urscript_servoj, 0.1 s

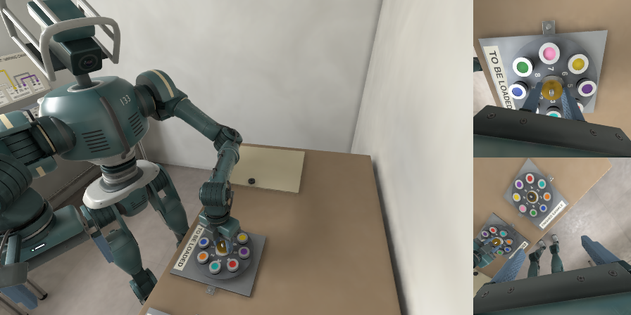R joints 105 51 -89 94 -79 102 -126, 477 -271 1165, 0 0 -100, -18 -98 0, 110. L joints 59 14 -67 78 58 -97 -27, 493 45 917, -1 0 -100, 99 11 -1, 38. Torso joints 474. Base. Camera 866 -233 1542, -58 59 -56, 75 66 -9
servoj([1.8403, 0.8983, -1.5541, 1.6360, -1.3824, 1.7834, -2.2054]) # right
rq_move(0) # right
servoj([1.0321, 0.2406, -1.1655, 1.3684, 1.0141, -1.6988, -0.4724]) # left
rq_move(166) # left
set_torso([0.474])
set_base([0.000, 0.000, 0.0000])

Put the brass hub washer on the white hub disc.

servoj([1.8400, 0.8980, -1.5543, 1.6352, -1.3825, 1.7833, -2.2059]) # right
servoj([1.0273, 0.2397, -1.1684, 1.3625, 1.0099, -1.6905, -0.4753]) # left
rq_move(180) # left
